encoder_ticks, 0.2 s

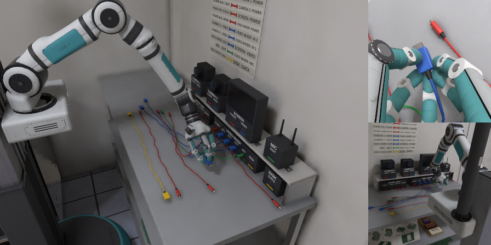R joints 12 52 96 -71 42 -41, 616 -284 81, 7 -67 -74, 5 75 -66, 15, tips 0 -29 146, 16 -3 150, 5 7 146, -5 7 147, -16 -4 151. Torso joints 790. Base. Camera 211 -987 755, 34 77 -53, 92 -40 0
2188,2644,3137,1238,2528,1582,15,0,-29,146,16,-3,150,5,7,146,-5,7,147,-16,-4,151,790,0,0,2048

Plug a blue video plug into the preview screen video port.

2188,2644,3137,1238,2528,1582,18,0,-44,146,4,-2,145,2,3,145,-2,4,145,-4,-2,145,790,0,0,2048
